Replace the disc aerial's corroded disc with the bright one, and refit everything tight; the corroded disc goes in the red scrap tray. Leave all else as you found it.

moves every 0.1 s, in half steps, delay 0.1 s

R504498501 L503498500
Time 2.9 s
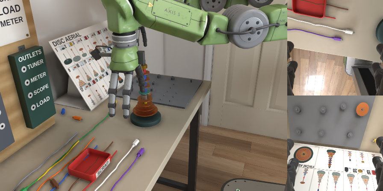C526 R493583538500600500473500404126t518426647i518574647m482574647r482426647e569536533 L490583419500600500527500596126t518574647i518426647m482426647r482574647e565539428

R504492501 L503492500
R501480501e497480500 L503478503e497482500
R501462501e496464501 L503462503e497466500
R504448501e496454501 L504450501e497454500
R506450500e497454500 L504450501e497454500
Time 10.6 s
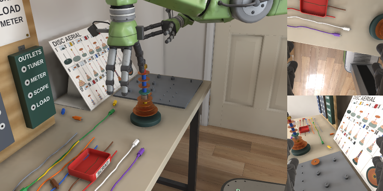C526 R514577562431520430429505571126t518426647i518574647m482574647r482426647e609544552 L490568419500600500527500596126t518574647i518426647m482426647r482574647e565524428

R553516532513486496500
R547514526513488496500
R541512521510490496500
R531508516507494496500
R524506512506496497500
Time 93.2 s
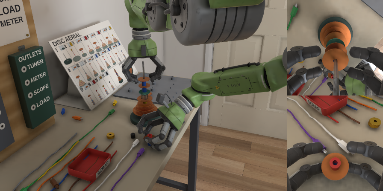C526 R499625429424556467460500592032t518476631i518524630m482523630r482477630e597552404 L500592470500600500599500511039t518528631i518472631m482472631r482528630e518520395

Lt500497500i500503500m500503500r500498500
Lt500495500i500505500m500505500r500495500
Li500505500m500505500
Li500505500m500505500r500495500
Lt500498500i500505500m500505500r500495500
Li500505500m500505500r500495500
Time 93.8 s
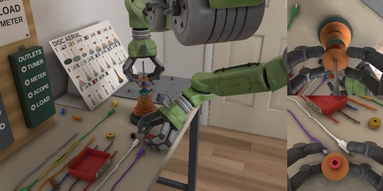C526 R499625429424556467460500592032t518476631i518524630m482523630r482477630e597552404 L500592470500600500599500511028t518522631i518479631m482478631r482522630e518520395

Lt500498500i500505500m500505500r500495500
Lt500497500i500505500m500505500r500495500
Lt500496500i500502500m500505500r500495500
Lt500501500i500499500m500505500r500501500
Lt500500499i500503499m500502499r500498499
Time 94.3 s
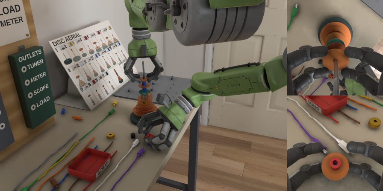C526 R499625429424556467460500592032t518476631i518524630m482523630r482477630e597552404 L500592470500600500599500511021t518520631i518482631m482484631r482517631e518520395

Lt500498498i500507497m500504497r500495497
Li500506498m500503498
Li500503499m500502499r500496499
Lt500497499i500503499m500503499r500496499
Li500504499r500495499
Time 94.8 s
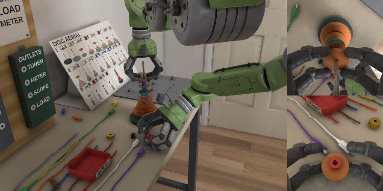C526 R499625429424556467460500592032t518476631i518524630m482523630r482477630e597552404 L500591470500600500599500511018t518519630i518485630m482486630r482516630e518520395

Li500505499m500504499
L501500496
L501494496t500496499m500505498r500494498
L500484497
L500470497
L501460496i500506498m500506498
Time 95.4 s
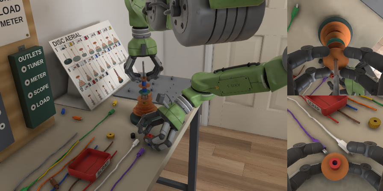C526 R499625429424556467460500592032t518476631i518524630m482523630r482477630e597552404 L500589470500600500599500511018t518518630i518485631m482486630r482515630e518519394

L503456497
L500454497
L500452497
L500454497
Re497498503 L501456499e499484504
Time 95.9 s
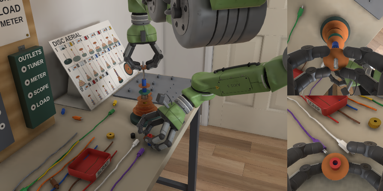C526 R499625429424556467460500592032t518476631i518524630m482523630r482477630e597552404 L500578470500600500599500511018t518518631i518485631m482486631r482515630e518514394

L500462497
L500476497
hold
hold
hold
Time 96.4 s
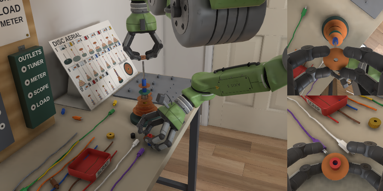C526 R499625429424556467460500592032t518476631i518524630m482523630r482477630e597552405 L500572470500600500599500511018t518518631i518485631m482486631r482515630e518512394

R514500505 L480492492
R530498512 L460484487
R538496515 L442476483
R540492516 L432474481
R540484525500496497500 L428472480
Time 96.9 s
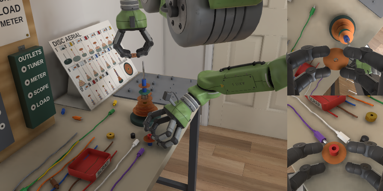C526 R506624433424556467460500592032t518476631i518524630m482523630r482477630e600552403 L489568467500600500599500511018t518518631i518485631m482486631r482515630e513510393

R536472540499492496500 L426472479
R532466565497488494500 L425472480
R527462582496488493500 L428474483
R521454590 L437476484
R518448587497500497500 L450480485
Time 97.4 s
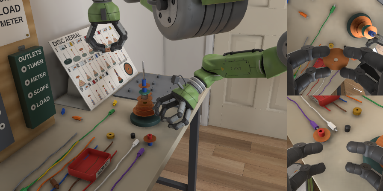C526 R514616450429558460453504588032t518476631i518524630m482523630r482477630e596548414 L470561463500600500599500511018t518518631i518485631m482486631r482515630e503505393

R506438581500504500500 L473486491
R490432574503506503500 L493492493
R477430564504508504500
R470434554504508504500
R470446540503506503500
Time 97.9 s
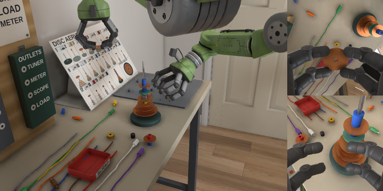C526 R512601468426557464458502591032t518476631i518524630m482523630r482477630e593543423 L466560462500600500599500511018t518518631i518485631m482486631r482515630e501503392

R474460527503504503500
R485478513
hold
hold
Re497498503 Le497508503
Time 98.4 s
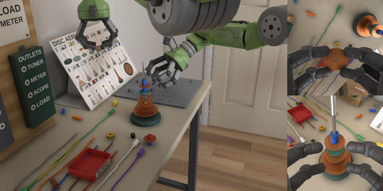C526 R508594473424556467460500592032t518476631i518524630m482523630r482477630e590540427 L466560462500600500599500511018t518518631i518485631m482486631r482515630e501503392

hold
hold
hold
hold
R487508490
R474516483
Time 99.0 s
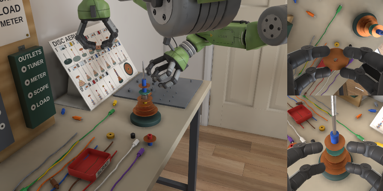C526 R507594473424556467460500592032t518476631i518524630m482523630r482477630e590540427 L466560462500600500599500511018t518518631i518485631m482486631r482515630e501505393

R470514482
R473508485
R474504486
R476500488
R479498488 L501498496
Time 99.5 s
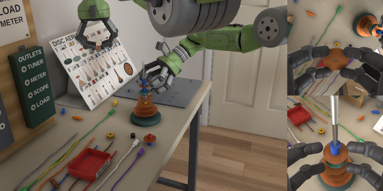C526 R500597470424556467460500592032t518476631i518524630m482523630r482477630e587540427 L466560462500600500599500511018t518518631i518485631m482486631r482515630e501505393

R480498489
R487498490
hold
hold
Rt500505500i500497500m500498500r500503500
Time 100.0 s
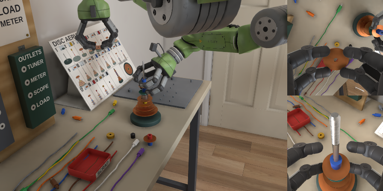C526 R496597468424556467460500592032t518476631i518524630m482523630r482477630e586540427 L466560462500600500599500511018t518518631i518485631m482486631r482515630e501505393

R501498499t500507500i500495500m500495500r500505500
hold
Ri500495500m500495500r500505500
Rt500502500i500495500m500495500r500505500
Ri500495500m500495500r500505500
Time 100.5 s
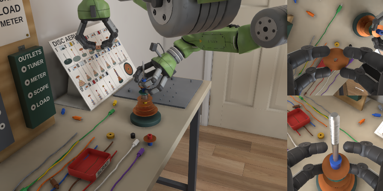C526 R496597468424556467460500592020t518483631i518519630m482518630r482482630e586540427 L466560462500600500599500511018t518518631i518485631m482486631r482515630e501505393

Rt500502500i500495500m500495500r500505500
Rt500503500i500495500m500495500r500505500
Rt500504500i500495500m500501500r500505500
Rt500504500i500495500m500501500r500499500
Rt500504500i500495500r500499499
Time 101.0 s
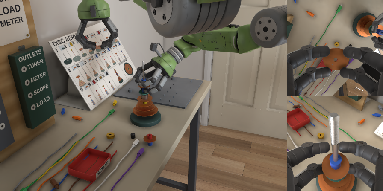C526 R496597468424556467460500592009t518487631i518511630m482515631r482487631e586540427 L466560462500600500599500511018t518518631i518485631m482486631r482515630e501505393

Rt500504500i500495500
Rt500504500i500495500
Rt500504500
Rt500504500
Rt500504500
Rt500501498i500496498m500496498r500504499
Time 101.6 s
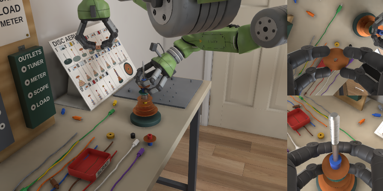C526 R496597468424556467460500592000t518493632i518506631m482516631r482486630e586540427 L466560462500600500599500511018t518518631i518485631m482486631r482515630e501505393

Rt500502499i500498499m500497500r500502500
Rt500503499
Rt500503499i500496498m500497499r500502499
Rt500502498
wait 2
R501490499
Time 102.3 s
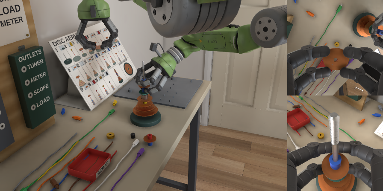C526 R496597468424556467460500592000t518493631i518506631m482514631r482487630e586540427 L466560462500600500599500511018t518518631i518485631m482486631r482515630e501505393

R501478499
R501466499i500497498
R501458496
R500452497
R500452497
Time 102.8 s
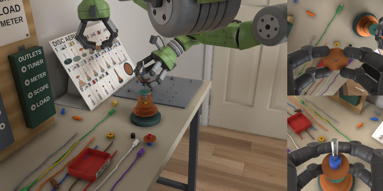C526 R496590468424556467460500592000t518493631i518505631m482514631r482487630e587539426 L466560462500600500599500511018t518518631i518485631m482486631r482515630e501505393

R500452497t500501499
R501454496
R500452497
R501452499i500498498
R501452499
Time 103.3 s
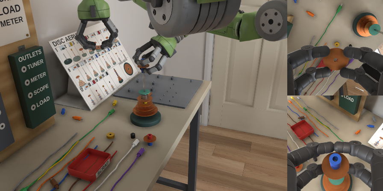C526 R496578468424556467460500592000t518493631i518505631m482514631r482487630e587535425 L466560462500600500599500511018t518518631i518485631m482486631r482515630e501505393

R501454499
R500454497
R500460497t500501499
R501474496
hold
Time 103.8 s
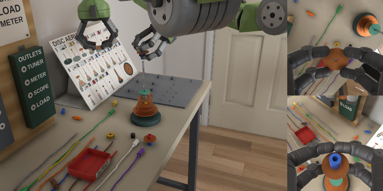C526 R496567468424556467460500592000t518493631i518506630m482514631r482487630e588532424 L466560462500600500599500511018t518518631i518485631m482486631r482515630e501505393

hold
hold
R520498500500498500500
R542496499500494500500
R565494499500488500500
R581496500500484500500
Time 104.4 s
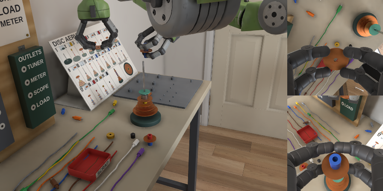C526 R502566468425556465457500590000t518492630i518506630m482514631r482487630e590531424 L466560462500600500599500511018t518518631i518485631m482486631r482515630e501505393

R586510500500484500500
R583528500500484500500
R566552500500488500500
R545572499499490499500
R525588497499494499500
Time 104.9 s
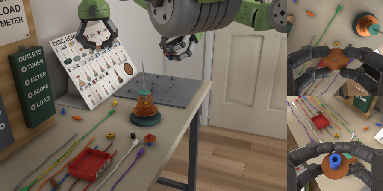C526 R521571469429556457447499585000t518492630i518506630m482514631r482487630e595532425 L466560462500600500599500511018t518518631i518485631m482486631r482515630e501505393

R514590497
R507592496
R503590497t500502499
R500590497
R500592497
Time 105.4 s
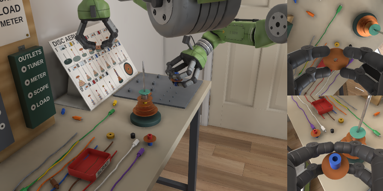C526 R524598469431555454445500583000t518493630i518506630m482514631r482487630e595541429 L466560462500600500599500511018t518518631i518485631m482486631r482515630e501505392

R501588499
R501580499
R500564497
R501548496
R500534497
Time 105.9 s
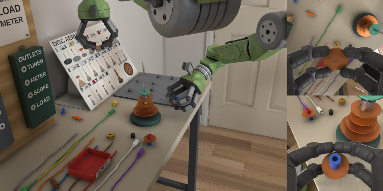C526 R524618469431555454445500583000t518493630i518506630m482514631r482487630e593545434 L466560462500600500599500511018t518518631i518485631m482486631r482515630e501505392

R500526497t500501499
R500518497
R501512499
R501506499
hold
